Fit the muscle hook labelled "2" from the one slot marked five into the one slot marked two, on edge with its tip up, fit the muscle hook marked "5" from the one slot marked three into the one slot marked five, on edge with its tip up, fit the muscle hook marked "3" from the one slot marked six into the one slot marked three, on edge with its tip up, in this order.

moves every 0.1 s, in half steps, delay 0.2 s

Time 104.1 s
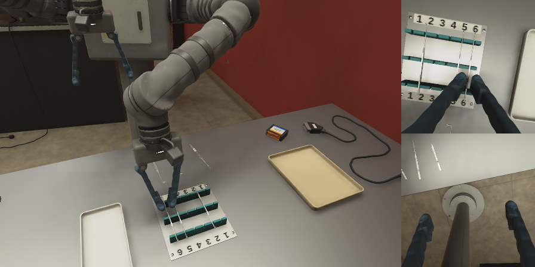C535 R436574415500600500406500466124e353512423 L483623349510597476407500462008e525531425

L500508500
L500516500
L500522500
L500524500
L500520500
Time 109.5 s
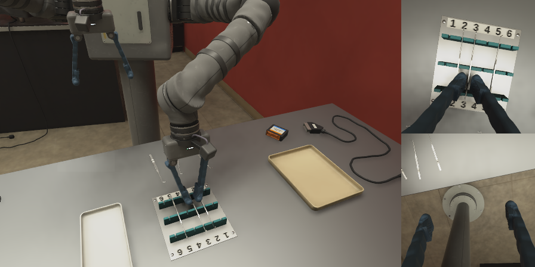C535 R436574415500600500406500466124e353512423 L499624355510597476407500462008e539530432

L483394541
L480398551
L480412555
L482438545
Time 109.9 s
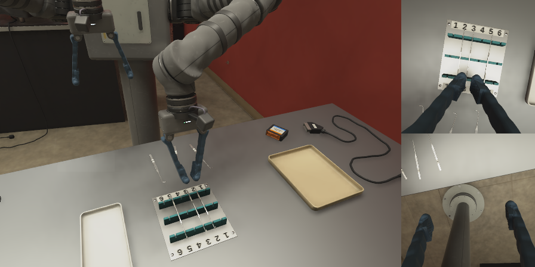C535 R436574415500600500406500466124e353512423 L496608359510596475407500463008e541521435

L488466528
L495486513
hold
hold
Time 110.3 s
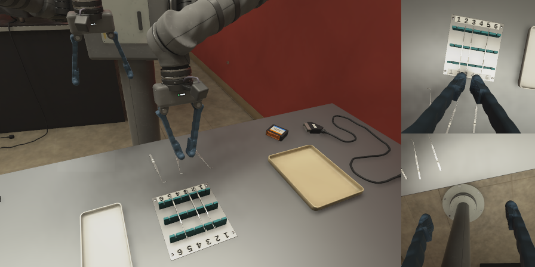C535 R436574415500600500406500466124e353512423 L494598366510596476407500463008e544513439

hold
hold
hold
hold
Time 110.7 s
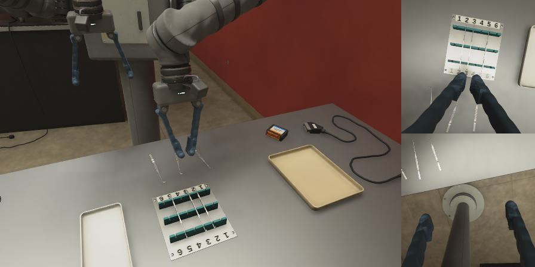C535 R436574415500600500406500466124e353512423 L494598366510597476407500463008e544513440

hold
hold
hold
hold
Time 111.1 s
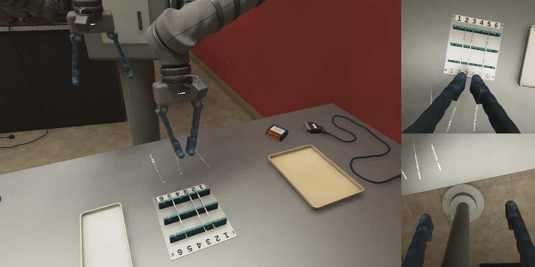C535 R436574415500600500406500466124e353512423 L494598366510597476407500463008e544513439

done
